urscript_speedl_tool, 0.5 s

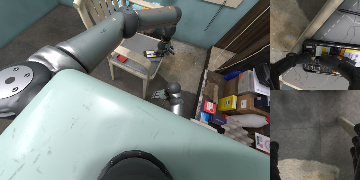R 216 703 191, 0 100 0, -91 0 42, 126, tips 0 -75 145, 23 74 147, 0 74 147, -23 74 147. L 218 599 558, 7 99 15, -99 9 -11, 12, tips 0 16 129, 23 -100 132, 0 -14 130, -23 -103 129. Camera 1033, 0 93 36, 100 0 0

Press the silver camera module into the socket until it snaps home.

speedl(in_tool([0.000, 0.000, 0.000, 0.00, 0.00, 0.00]), a=5) # right
rq_move(0) # right
set_thumb([0.000, 0.000, 0.000]) # right
set_index([0.000, 0.000, 0.000]) # right
set_middle([0.000, 0.000, 0.000]) # right
set_ring([0.000, 0.000, 0.000]) # right
speedl(in_tool([-0.008, -0.005, -0.056, 0.00, 0.00, 0.00]), a=5) # left
rq_move(230) # left
set_thumb([0.000, 0.000, 0.000]) # left
set_index([0.000, 0.000, 0.000]) # left
set_middle([0.000, 0.000, 0.000]) # left
set_ring([0.000, 0.000, 0.000]) # left
